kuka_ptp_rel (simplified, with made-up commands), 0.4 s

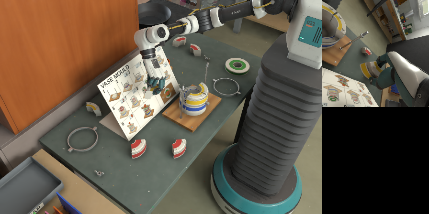R joints 18 59 85 91 -84 -89, 457 -477 218, 33 -8 -94, 15 99 -3, 25, tips 16 26 124, 24 66 125, 6 65 125, -10 43 56, -22 42 51. Torso joints 444. Base. Camera 1234 150 1148, -55 -42 -72, -60 80 0

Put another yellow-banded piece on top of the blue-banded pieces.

PTP_REL {A1 -6.89, A2 6.22, A3 5.38, A4 11.69, A5 -11.76, A6 -18.33}
GRIP(10.4)
